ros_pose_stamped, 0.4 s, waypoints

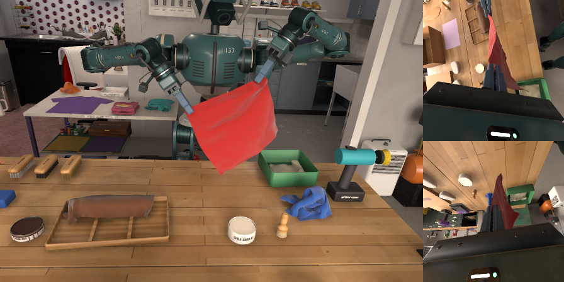R 498 -86 306, 11 59 -80, -99 0 -13, 2. L 478 123 407, 17 -53 -83, -86 32 -39, 2. Base. Camera 1352 -60 604, -90 5 -43, 3 100 6
right_pose: {position: {x: 0.4982, y: -0.0863, z: 0.3063}, orientation: {x: -0.684, y: 0.657, z: 0.174, w: 0.265}}
right_gripper: {position: 0.0020}
left_pose: {position: {x: 0.4784, y: 0.1225, z: 0.4066}, orientation: {x: 0.507, y: -0.811, z: 0.284, w: 0.070}}
left_gripper: {position: 0.0019}
base: {forward: 0.0000, left: 0.0000, turn_left: 0.000}

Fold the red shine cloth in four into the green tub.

right_pose: {position: {x: 0.4804, y: -0.0997, z: 0.3086}, orientation: {x: -0.695, y: 0.669, z: 0.123, w: 0.233}}
right_gripper: {position: 0.0033}
left_pose: {position: {x: 0.4710, y: 0.1298, z: 0.3744}, orientation: {x: 0.484, y: -0.794, z: 0.342, w: 0.136}}
left_gripper: {position: 0.0000}
base: {forward: 0.0000, left: 0.0001, turn_left: 0.000}
